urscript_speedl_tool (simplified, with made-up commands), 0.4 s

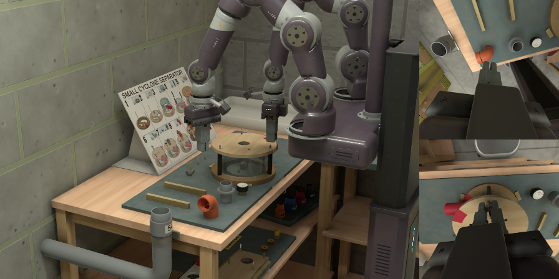R 200 719 2033, 0 100 0, -34 0 -94, 13. L -20 660 1788, 0 100 0, 84 0 55, 2. Base. Camera 876, 0 34 94, 100 0 0

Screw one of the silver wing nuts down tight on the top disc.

right: speedl(in_tool([-0.006, 0.000, 0.030, 0.00, 0.00, 0.00]), a=5)
right: rq_move(255)
left: speedl(in_tool([0.001, -0.001, 0.000, 0.00, 0.00, 0.00]), a=5)
left: rq_move(238)
set_base([0.000, 0.000, 0.000])
